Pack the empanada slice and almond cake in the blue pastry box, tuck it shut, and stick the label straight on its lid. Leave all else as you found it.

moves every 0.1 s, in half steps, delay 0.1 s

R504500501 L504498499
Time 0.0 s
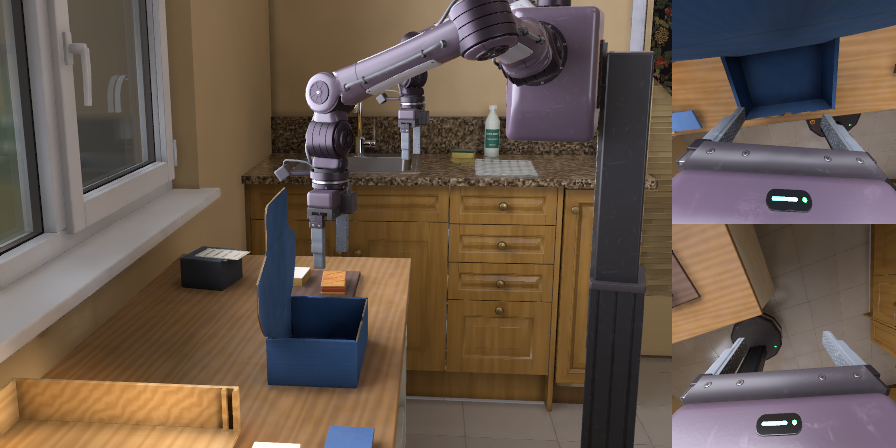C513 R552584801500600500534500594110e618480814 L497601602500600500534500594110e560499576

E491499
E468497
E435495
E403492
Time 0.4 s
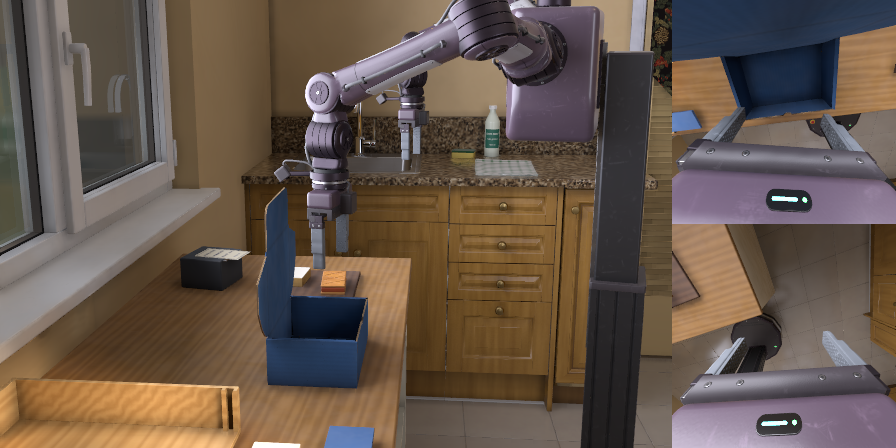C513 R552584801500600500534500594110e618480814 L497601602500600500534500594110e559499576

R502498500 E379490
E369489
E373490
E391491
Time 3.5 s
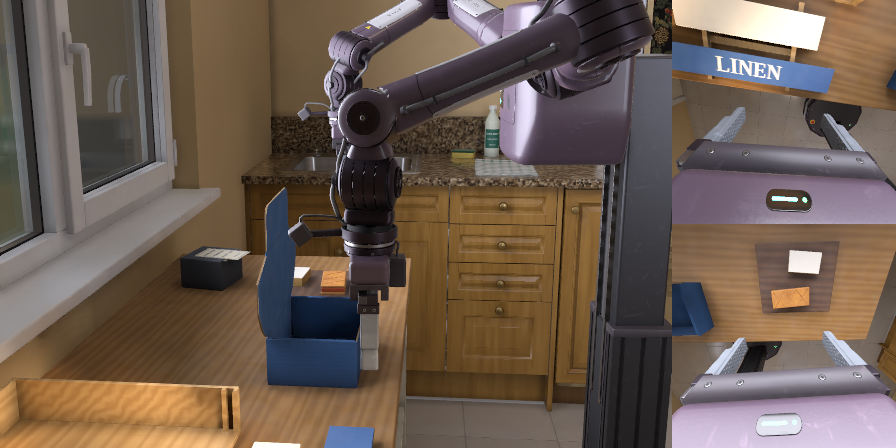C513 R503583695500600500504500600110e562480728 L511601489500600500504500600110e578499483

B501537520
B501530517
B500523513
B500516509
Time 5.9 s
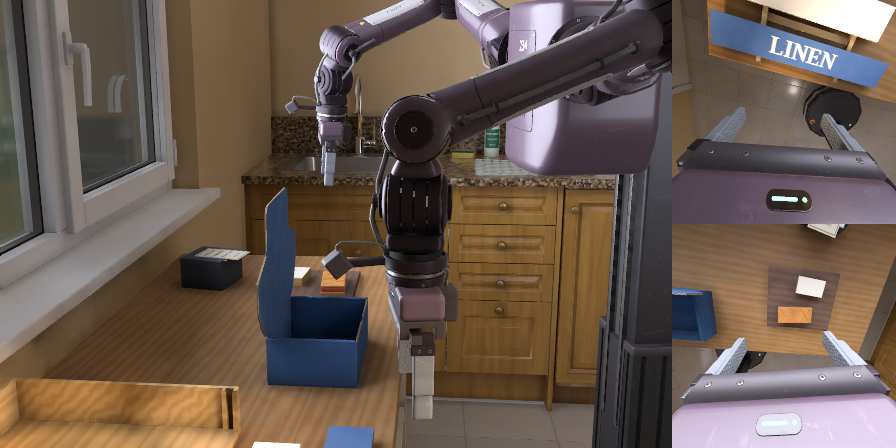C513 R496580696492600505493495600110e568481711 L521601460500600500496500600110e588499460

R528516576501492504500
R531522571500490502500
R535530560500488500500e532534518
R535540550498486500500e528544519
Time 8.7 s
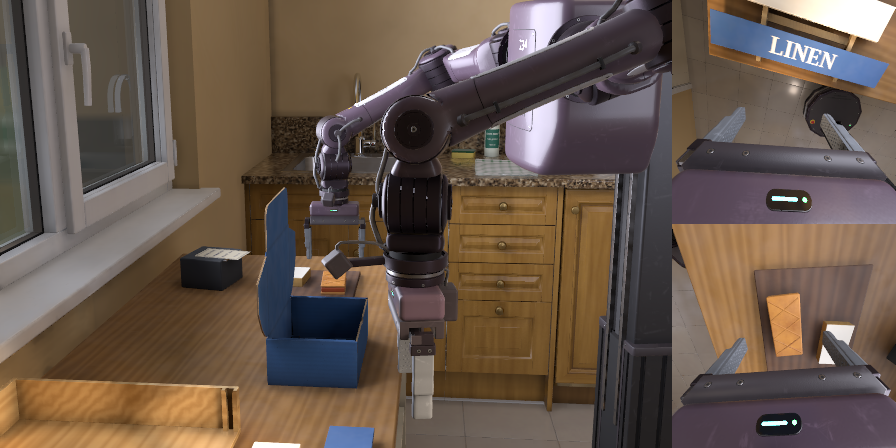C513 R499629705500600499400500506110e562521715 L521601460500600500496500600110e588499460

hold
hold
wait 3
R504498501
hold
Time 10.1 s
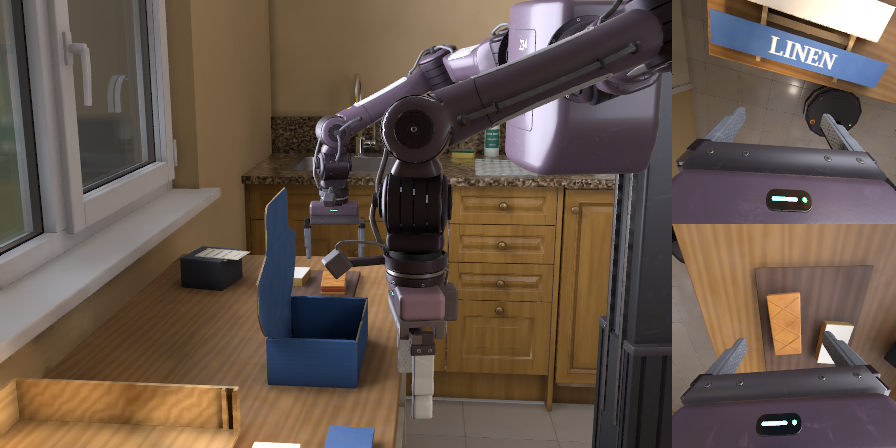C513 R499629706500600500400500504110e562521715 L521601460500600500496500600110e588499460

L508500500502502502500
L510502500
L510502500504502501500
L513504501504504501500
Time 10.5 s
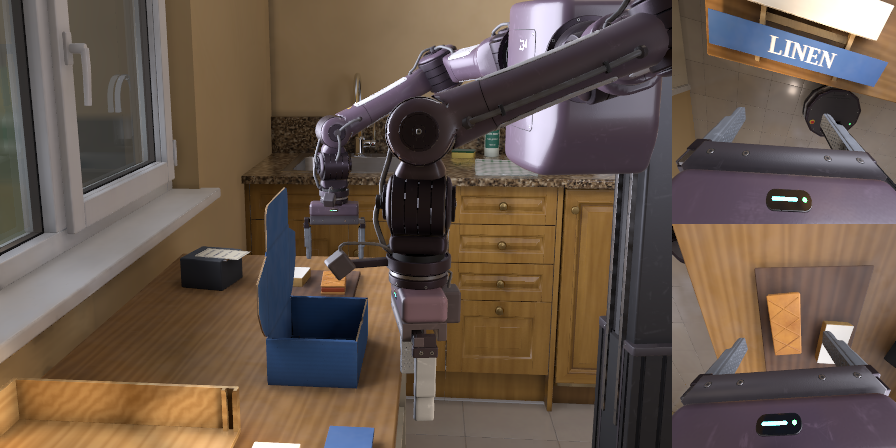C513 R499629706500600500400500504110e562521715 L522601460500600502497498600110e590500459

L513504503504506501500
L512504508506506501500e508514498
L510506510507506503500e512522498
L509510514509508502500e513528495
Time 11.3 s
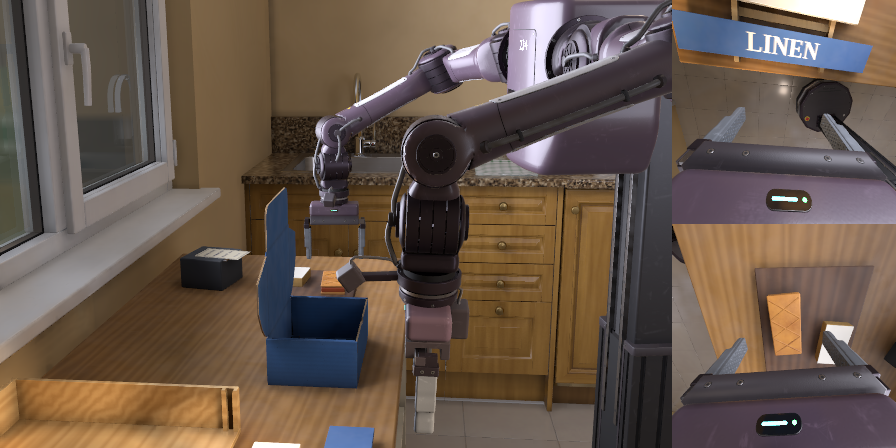C513 R499629705500600500400500504110e562521715 L524606466498599513510487599110e594507458

L494514540511520506500
L489514545511522506500
L486510550511524506500e484544499
L481508555511526506500e478534503
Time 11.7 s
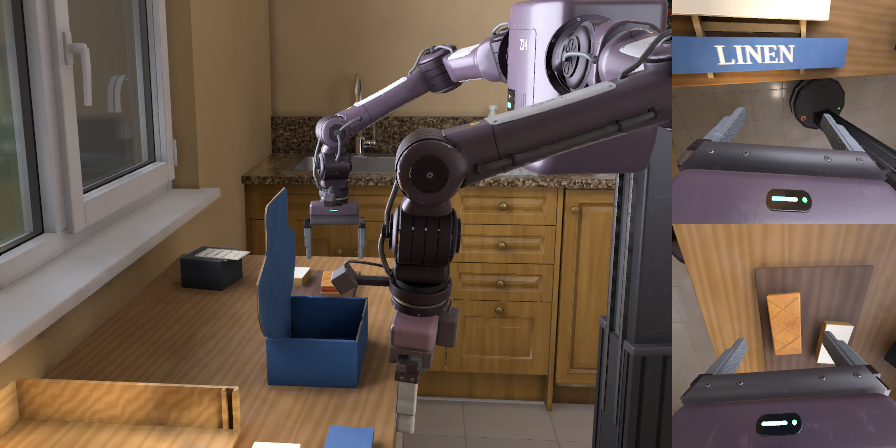C513 R499629706500600500400500504110e562521715 L522609475497597522525479594110e593515458

L474504563512530508500
L474502563512532508500e471534506
L474498561510532508500e467528507
L470492560508534511500e457522507
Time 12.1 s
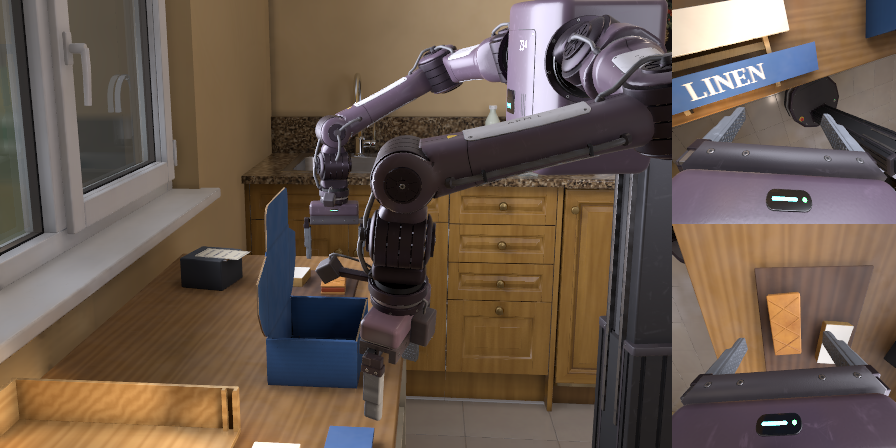C513 R499629706500600500400500504110e562521715 L516610488498595531547473584110e588521459

L469490558506536509500e455516509
L469486556502536510500e449510511
L470484553500538510500e451506512
L473480547500538510500e450500513
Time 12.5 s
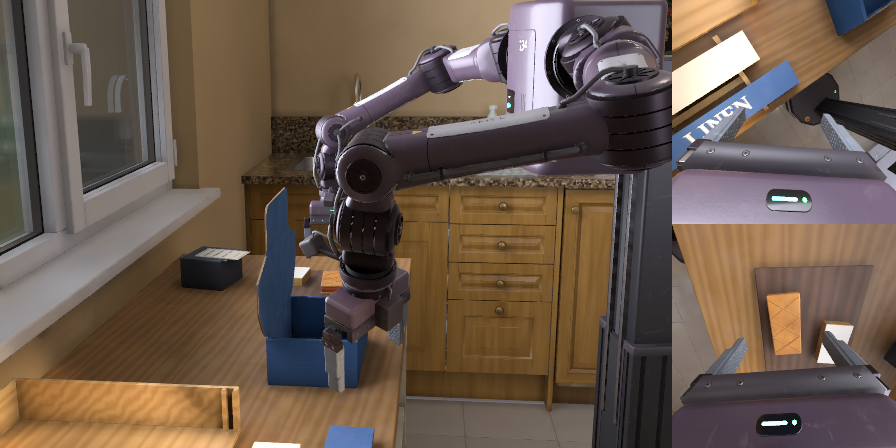C513 R499629706500600500400500504110e562521715 L509608501501594535571475566110e579524461

L472478541498536511500e450490513
L472474534496536509500e450484515
L475472528494536509500e450480515
L476472521492536510500e454476516
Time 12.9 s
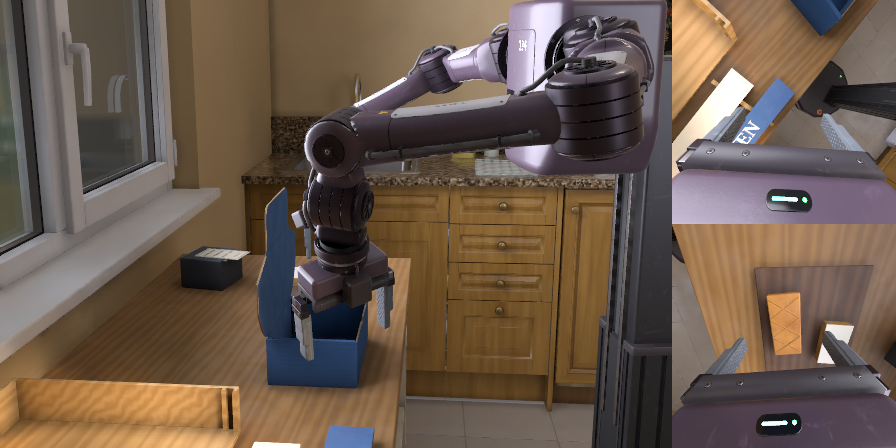C513 R499629706500600500400500504110e562521715 L502603510504595532588482543110e569522464

L477470515489534508500e455472518
L479468508488530509500e461472516
L482468504487528507500e467468517
L483468497487528507500e466462515
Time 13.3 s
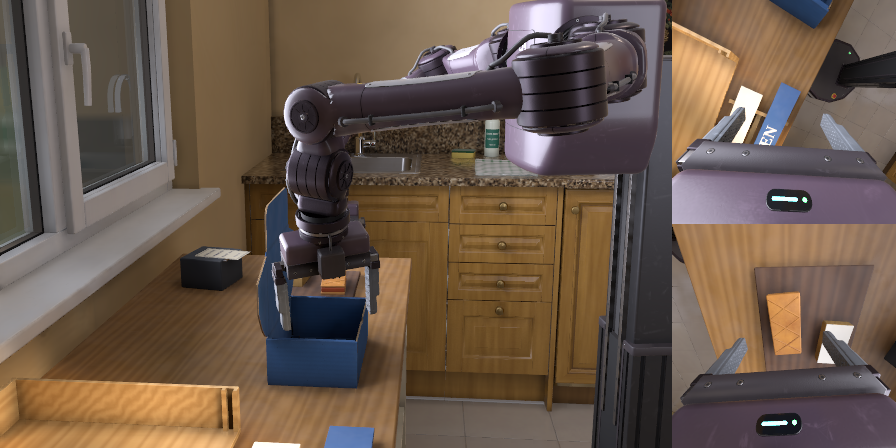C513 R499629706500600500400500504110e563521715 L497596513504597523597491521110e561516467

L482468493487524507500e472464514
L484470491487522505500e476466513
L487472488487520505500e479466515
L487470486489516504500e482466514
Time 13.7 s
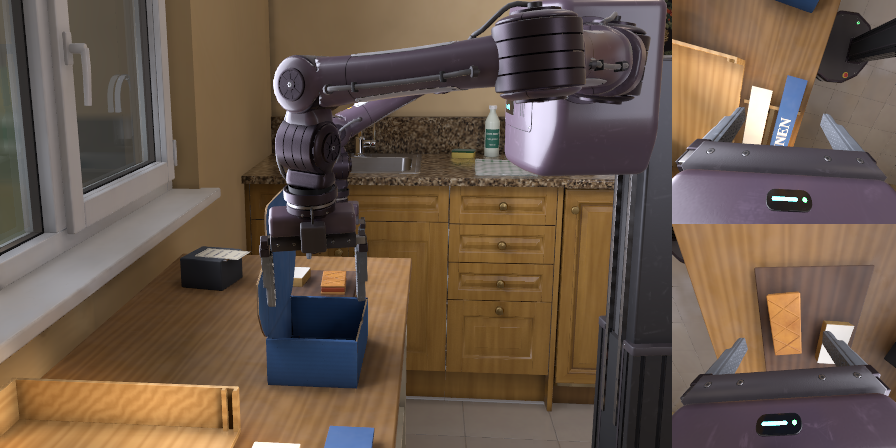C513 R499629706500600500400500504110e563522715 L492590512503599512600497503110e555508470

L489472486489514504500e484470513
L493478487490512502500e486474513
L495480487490510502500e486478513
L496482489493508504500e490484510
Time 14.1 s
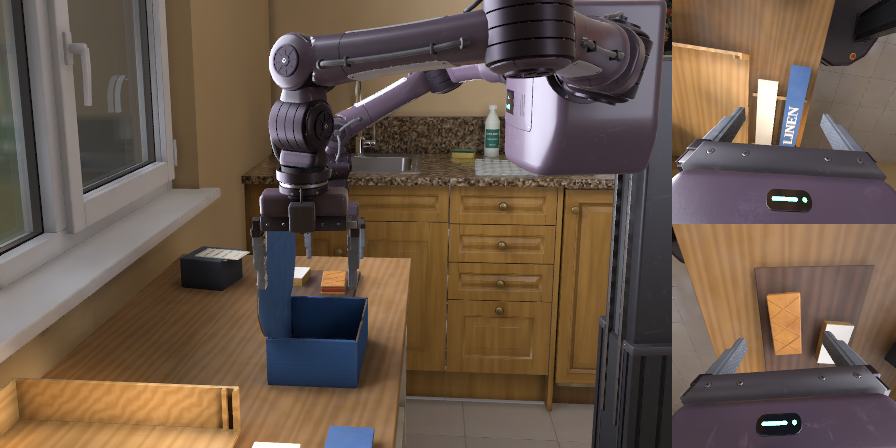C513 R499629706500600500400500504110e563521715 L490584509501600504600499492110e553501472

L498486490494506501500e491488508
L498490492496504501500e491492508
Le495492505
hold
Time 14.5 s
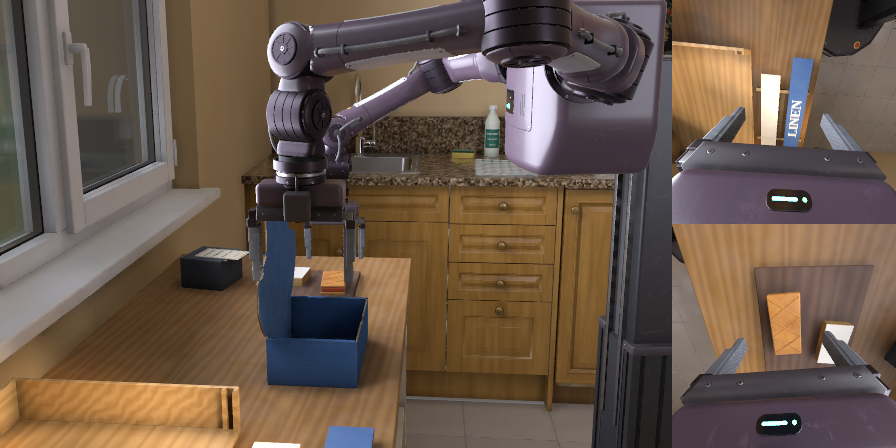C513 R499629706500600500400500504110e563521715 L489582507500600500599500488110e552499473

hold
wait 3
L506498499
hold
hold
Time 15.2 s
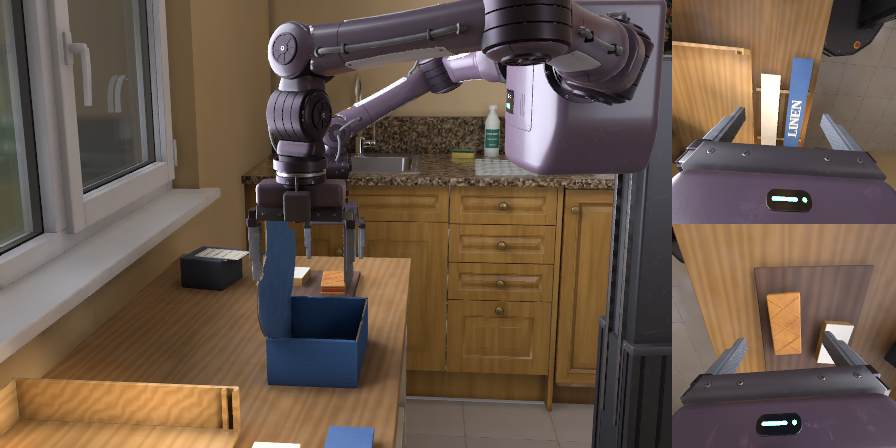C513 R499629706500600500400500504110e563521715 L489582507500600500599500488110e553498473

R500512500500500500470
R498526500498500500466
R498536500
R498540500500500502465
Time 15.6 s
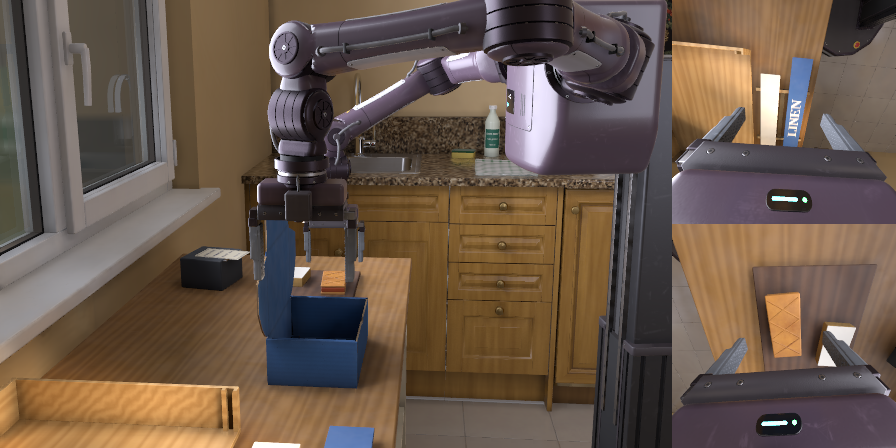C513 R499632706500600500400500504108e561523714 L489581507500600500599500488110e553498473

R500542500
R502540500500500500491
R502532500500500500500
R502524498
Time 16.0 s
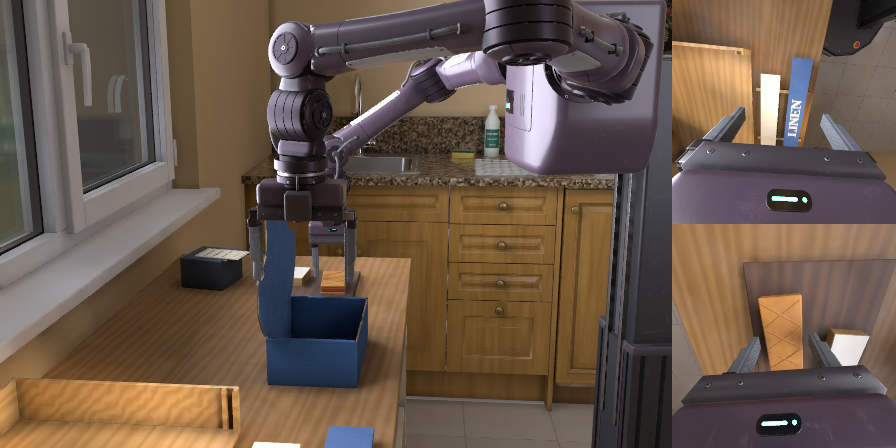C513 R498642706500600499400500504070e558527712 L489581507500600500599500488110e553498473

R502514498
hold
R504498499
R504498499500500500473
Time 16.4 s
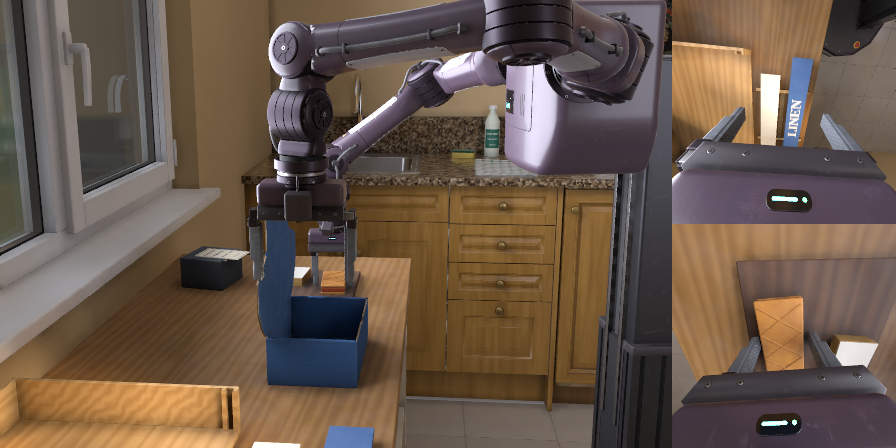C513 R498645706500600499400500504070e556529711 L489581507500600500599500488110e553498473

hold
hold
hold
hold
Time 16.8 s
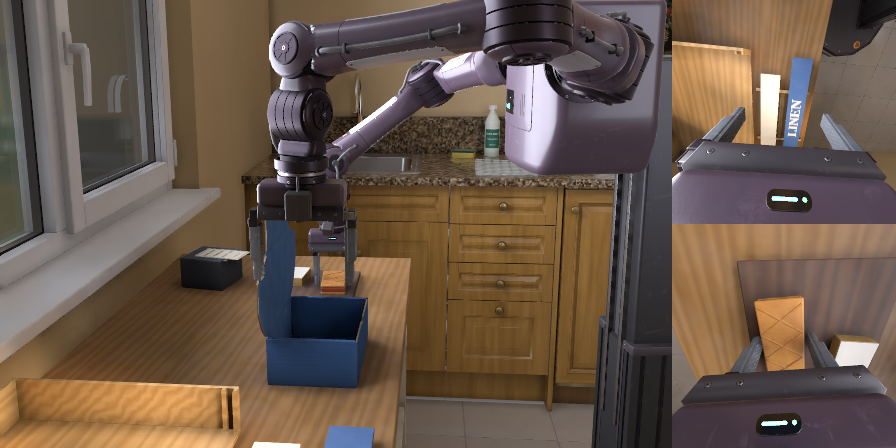C513 R498645706500600499400500504057e556529711 L489581507500600500599500488110e553498473

hold
hold
hold
hold
hold
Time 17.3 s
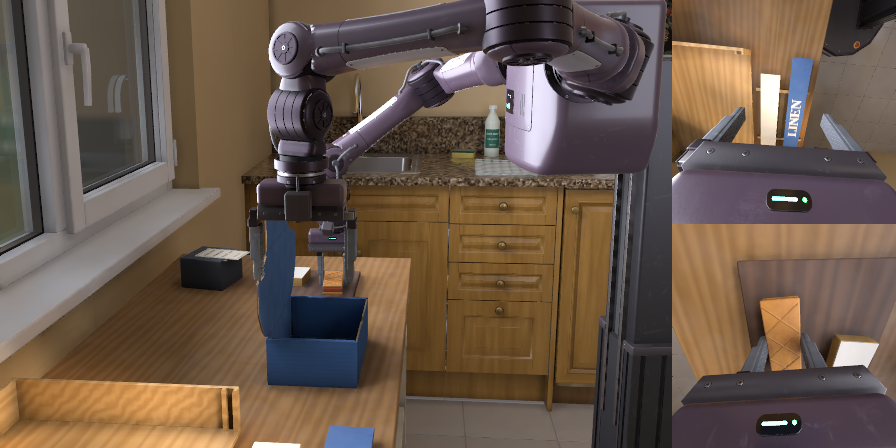C513 R498645706500600499400500504044e556529711 L489581507500600500599500488110e553498473

hold
hold
R502496498
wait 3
R502480500
R504462497e506480507
R502442491e508472511
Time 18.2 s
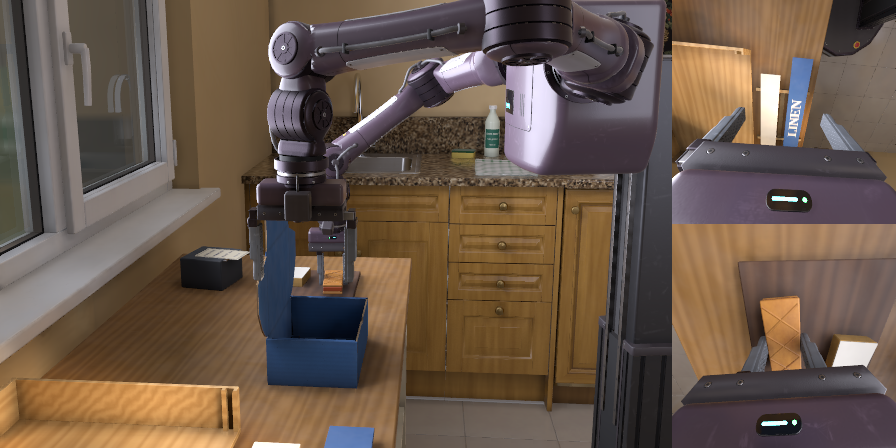C513 R498644706500600499400500504044e557528711 L489581507500600500599500488110e553498473

R505430483500502500500
R504440471500514500500
R506460460500526500500
R507476447500532500500
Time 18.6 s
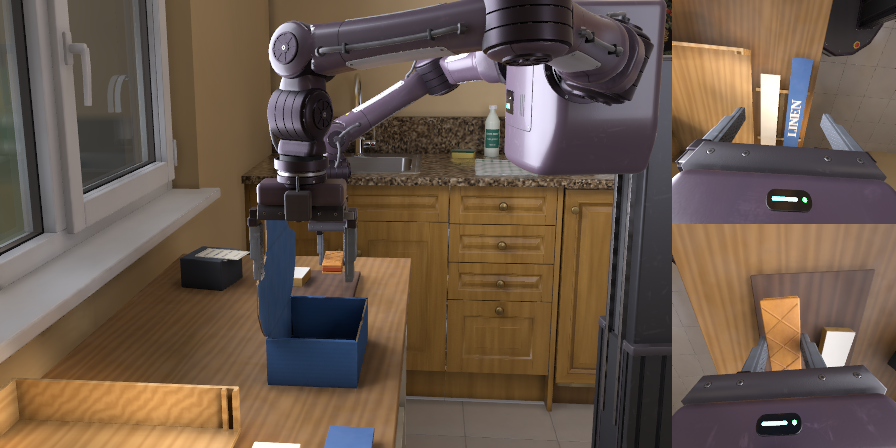C513 R498631702500600499400500509044e561522714 L489581507500600500599500488110e553498473

R506482440500536500500
R507484437500536500500
R507484435500536500500
R509486435500536498500
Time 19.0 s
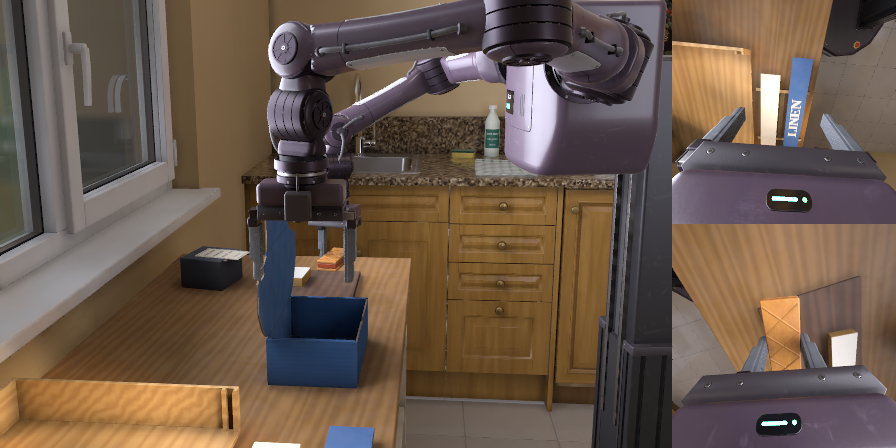C513 R499627690499600500406499535044e561522714 L489581507500600500599500488110e553498473

R509486435500536500500
R509486435500536500500
R507484435498536500500
R507486435500538500500e470502484
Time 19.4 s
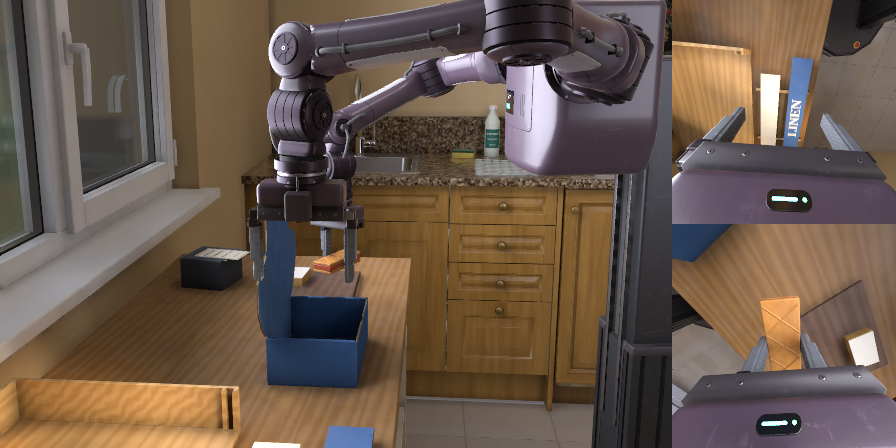C513 R501624676500600500419500559044e557524712 L489581507500600500599500488110e553498473

R507486435500536498500
R505486436500536498500
R503490436500538500500
R501492436500536500500
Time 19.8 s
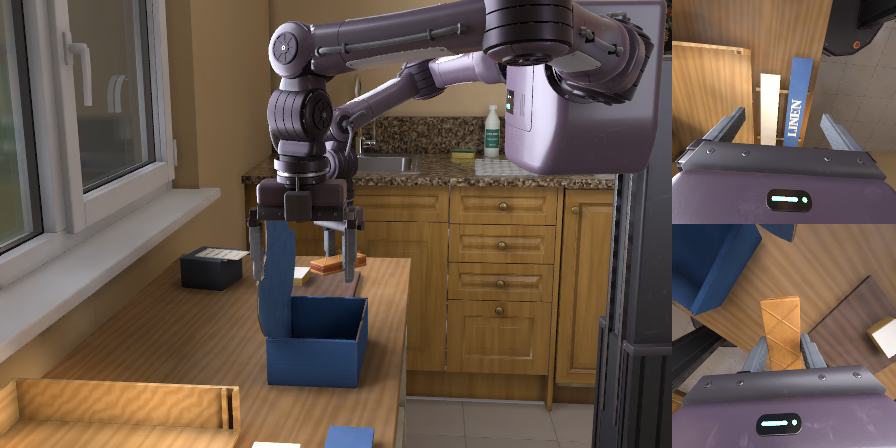C513 R501621661500600500439500579044e551525709 L489581507500600500599500488110e553498473

R501490434500534500500
R498492423500532500500e451506459
R496492411498528500500e438490446
R490494402500528500500e431488433
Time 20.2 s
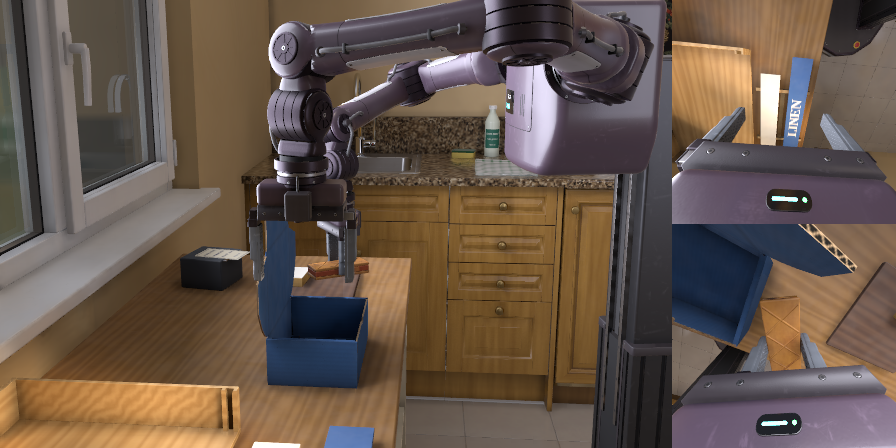C513 R501620646500600500462500593044e542527702 L489581507500600500599500488110e553498473

R487496399500528500500e431488423
R484498395500528500500e437496415
R480498396500528500500e446510409
R483500397498528500500e456518407
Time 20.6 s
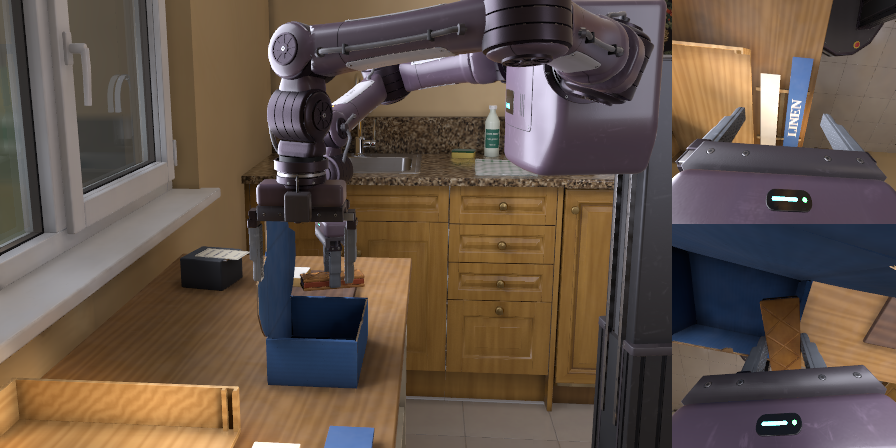C513 R497620623500600500483500599044e528525685 L489582507500600500599500488110e553498473

R483500401498528500500e464516407
R486500413500524500500
R489500427500520500500
R492500451498514502500
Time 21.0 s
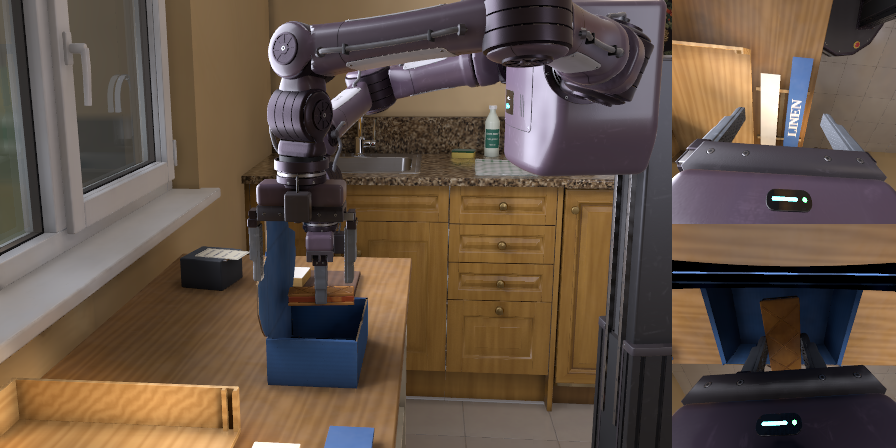C513 R493620601501600500504500600044e520529666 L489582507500600500599500488110e553498473

R497498474498508502500
R500498492
hold
hold
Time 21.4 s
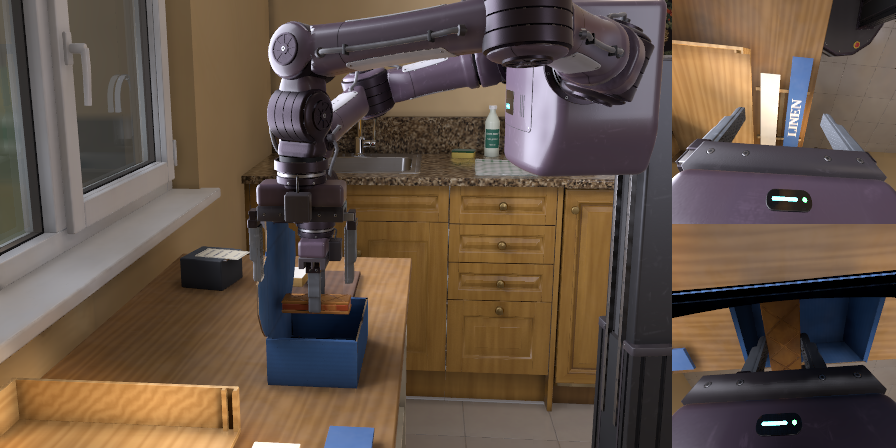C513 R491620593500600500512500599044e518530659 L489582507500600500599500488110e553498473

hold
hold
hold
hold
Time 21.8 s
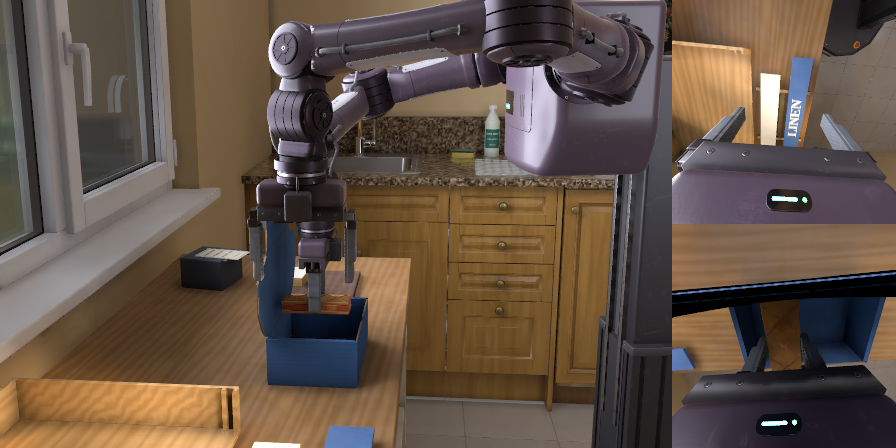C513 R491621593500600499511501599044e518530659 L489582507500600500599500488110e553498473

R501498506
hold
hold
hold
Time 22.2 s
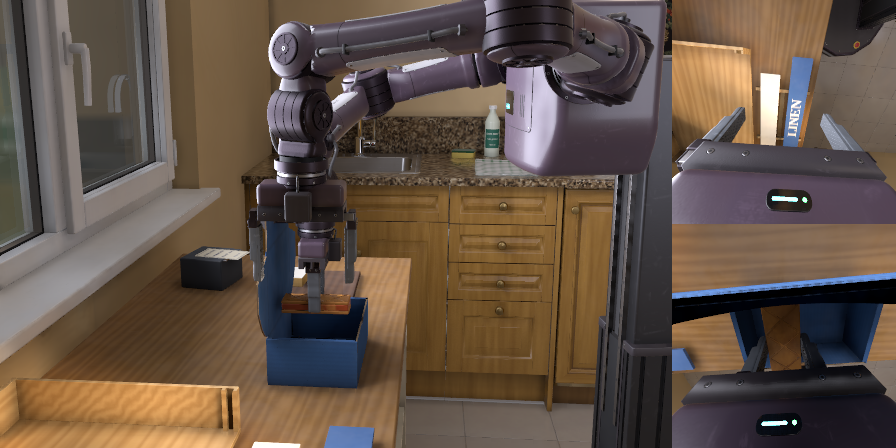C513 R491621594500600499511501599044e518530659 L489582507500600500599500488110e553498473

R500514502
R496532503500502500500
R495552505
R495564505
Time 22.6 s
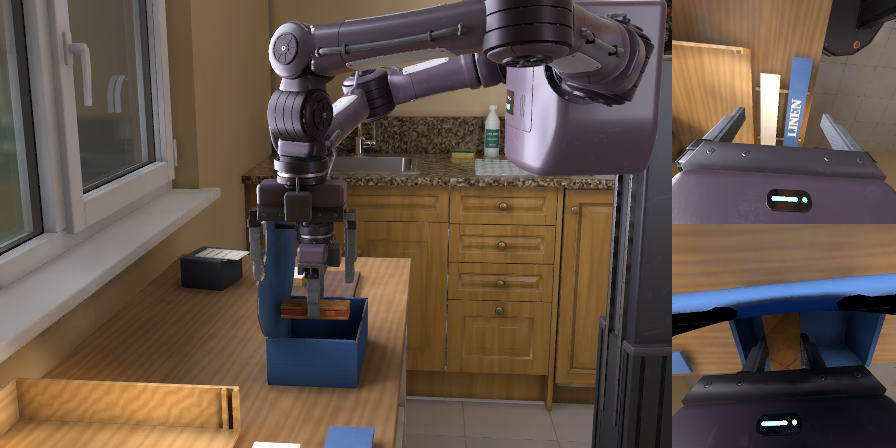C513 R490624594500600500512500599044e519532658 L489582507500600500599500488110e553498473

R499568504
R502564502e507526474
R502550502
R502536502
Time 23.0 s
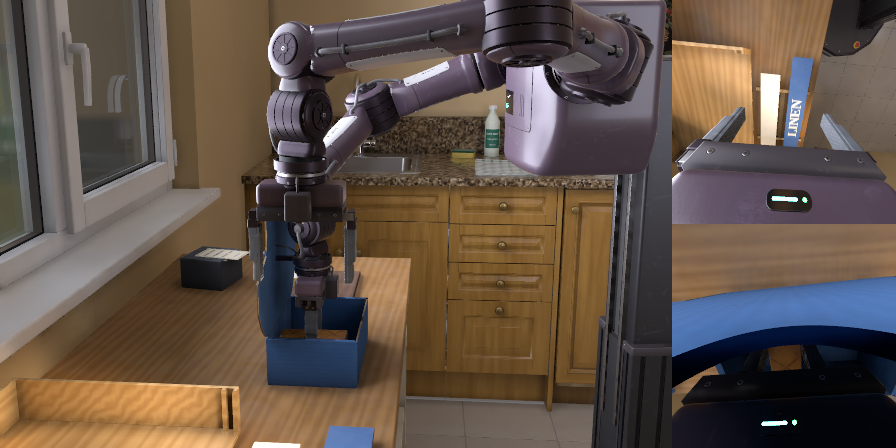C513 R489639594500600500512500599044e520538654 L489581507500600500599500488110e553498473

R502526502
R503520504500500500523
R500510502
R502502502
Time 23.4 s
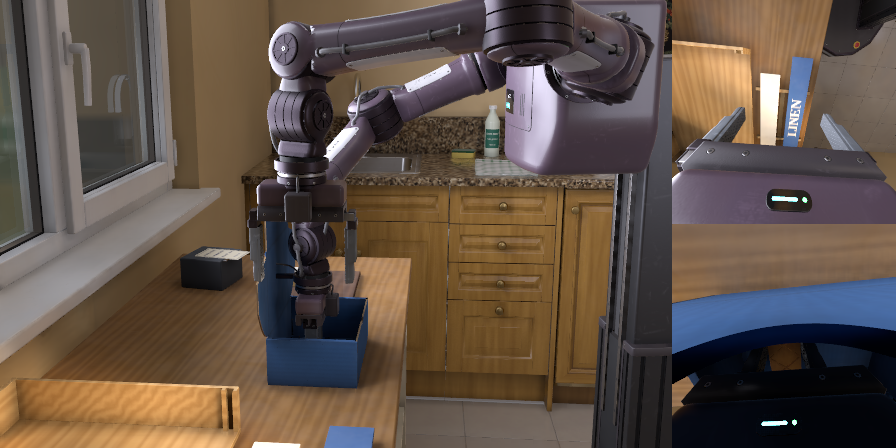C513 R489647594500600500512500599044e521542652 L489582507500600500599500488110e553498473

hold
hold
hold
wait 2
R502482502
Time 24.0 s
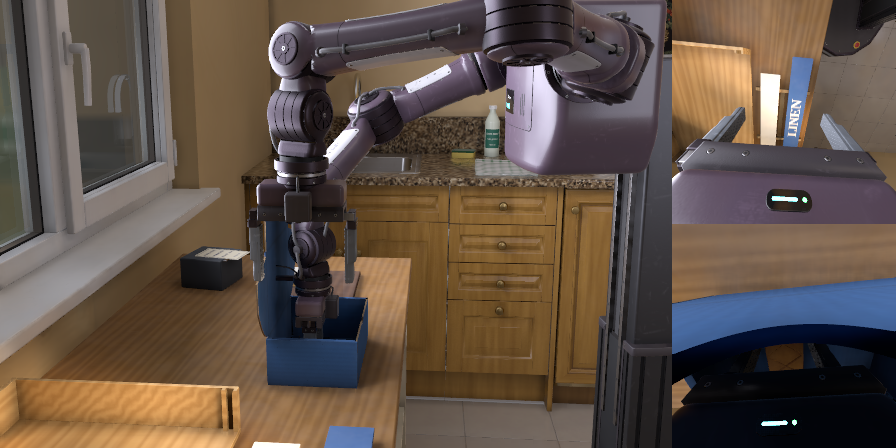C513 R489647594500600500512500599067e521542651 L489582507500600500599500488110e553498473

R504464501
R504438501
R505416505e486458519
R508404511
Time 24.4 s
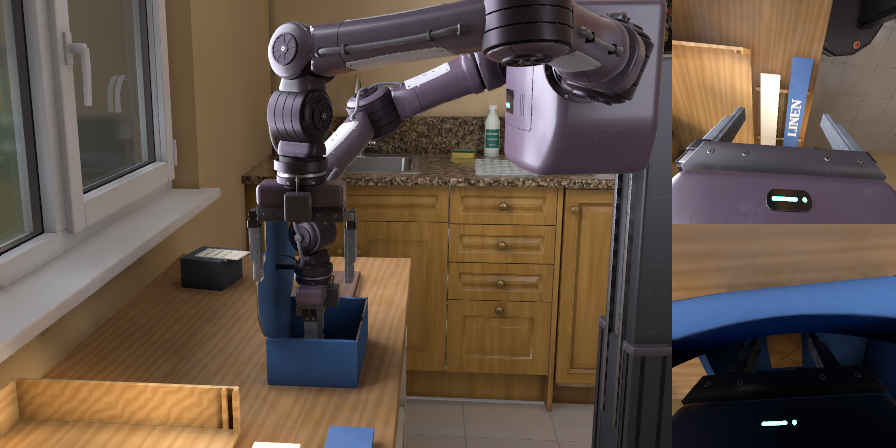C513 R490639594500600500512500599067e520539654 L489582507500600500599500488110e553498473

R511406522500498500500
R515432552500488500500
R520464586500478500500
R524488603500474498500
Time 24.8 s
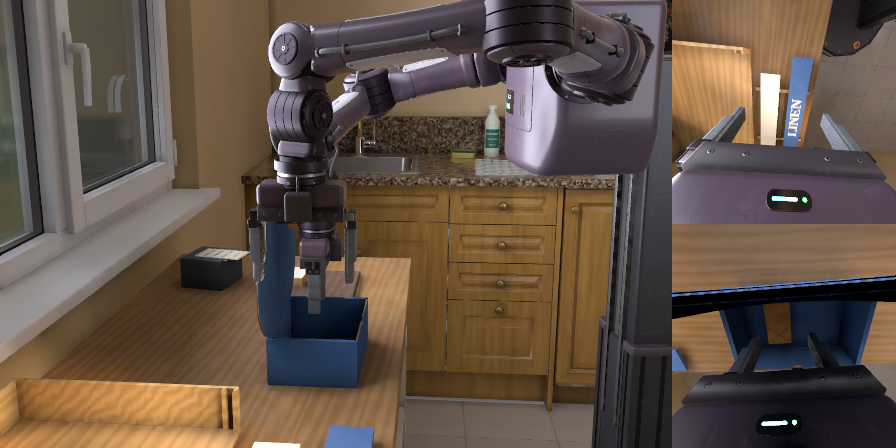C513 R491620600499600500508501600067e520529665 L489582507500600500599500488110e553498473

R524496607500474498500e532482583
R524500605500476500500e537480578
R522500604500476500500
R517500603502474500500
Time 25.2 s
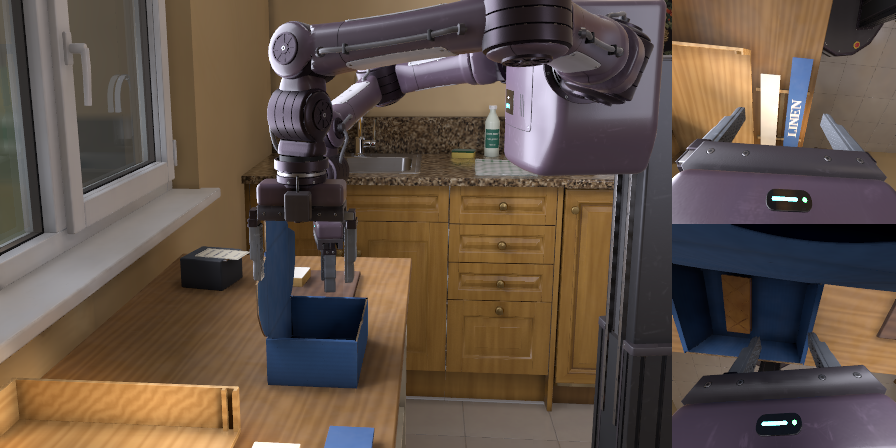C513 R496619623500600499489501599067e528525685 L489581507500600500599500488110e553498473

R512502604502474500500
R503506602500472500500
R496506597500470500503
R491506594500468500500e536484533
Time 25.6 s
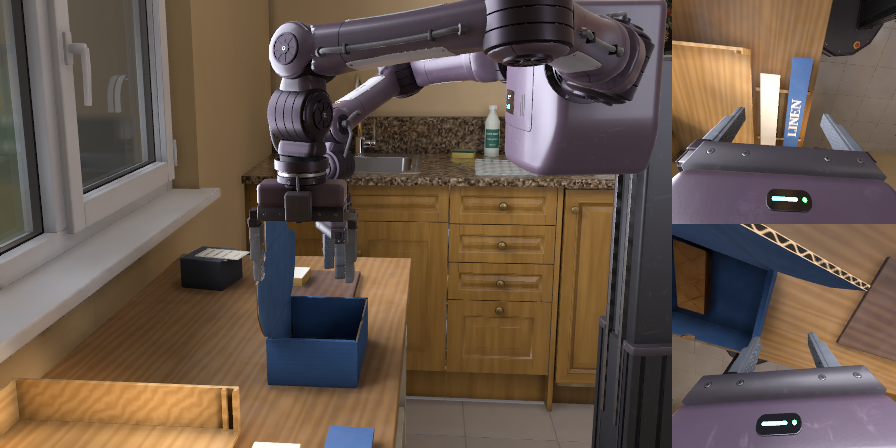C513 R499620645500600500468500595067e540522701 L489581507500600500599500488110e553498473

R486508589500466500500e530484526
R479508586500464500500e520490516
R475508585502464500500
R471510586502464502500
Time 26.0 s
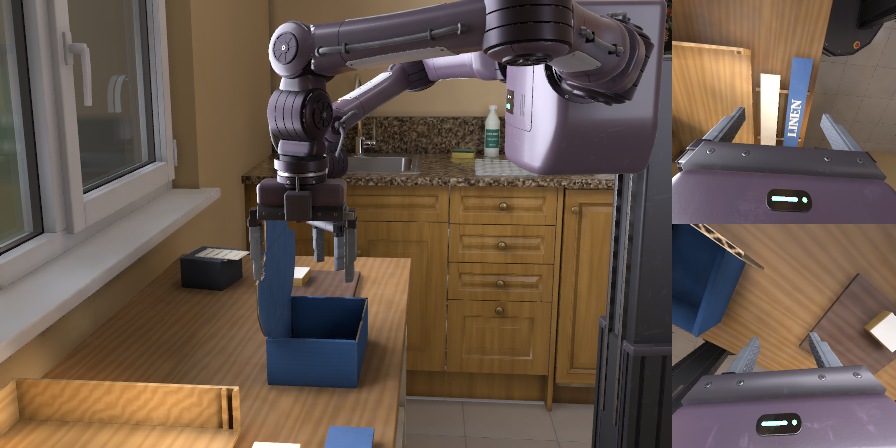C513 R495622665500600499445501583070e547519707 L489581507500600500599500488110e553498473

R471510586500464502503
R471510586500464500500
R471510584500462500500
R469510584500462502500
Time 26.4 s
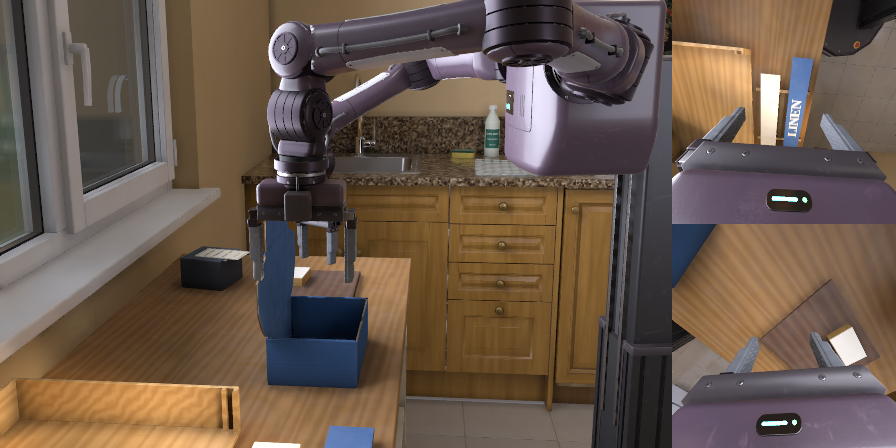C513 R489624685500600499424501565073e549519709 L489581507500600500599500488110e553498473

R469510584502464502503e476498483
R471510584502464502500
R470508582500464502500
R475508575500468500500
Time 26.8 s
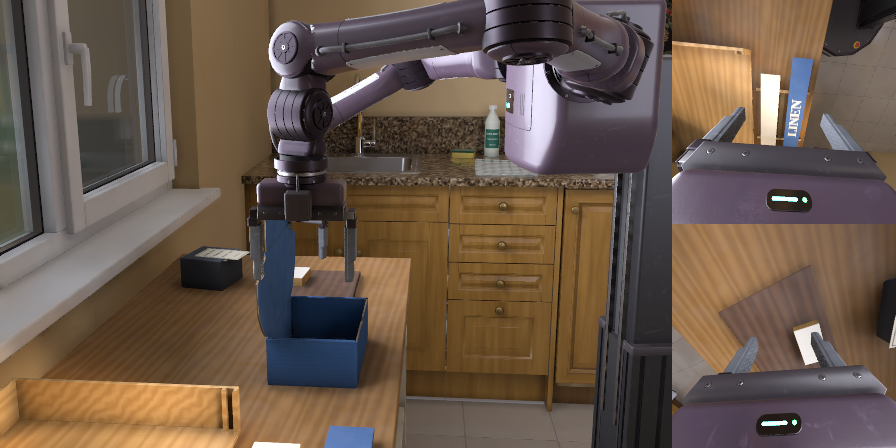C513 R481627704500600500409500541076e546519706 L489581507500600500599500488110e553498473

R479506564502474500500
R486504542502482502500
R494500522500490502500
R500498508
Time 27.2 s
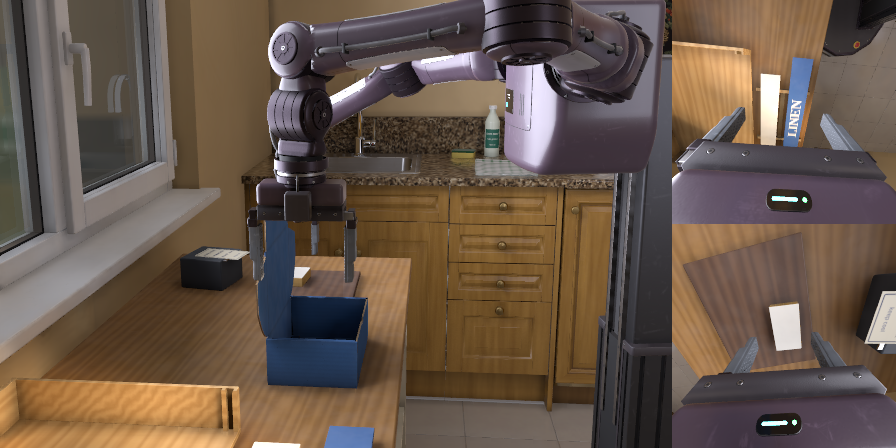C513 R476629718500600500402500522076e540522701 L489581507500600500599500488110e553498473

hold
R504498497502500500500
hold
hold
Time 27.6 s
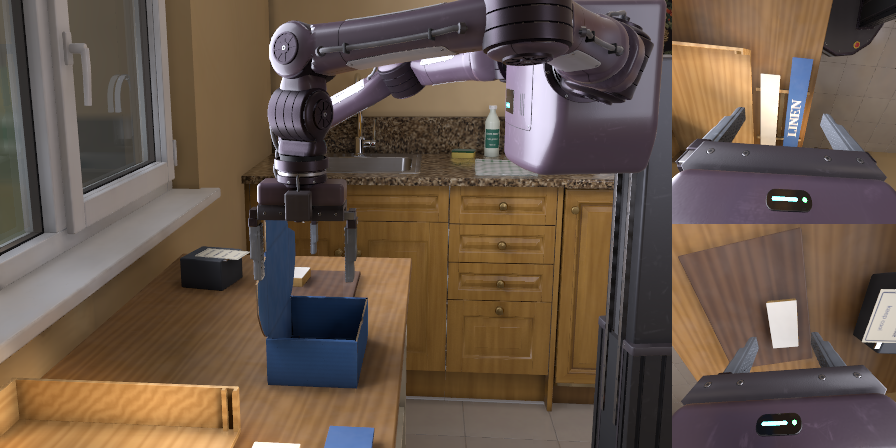C513 R476629719500600500402500520076e539522700 L489581507500600500599500488110e553498473

R504510497
R504524497500500500496
R504536497
R504540497500500500492
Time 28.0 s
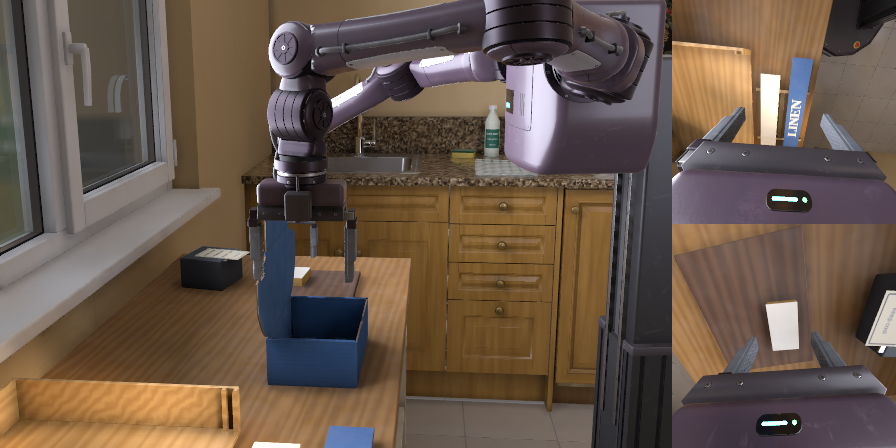C513 R475632719500600500402500520076e538524699 L489581507500600500599500488110e553498473

R503540495
R504538497500500502495
R504534497
R504524499
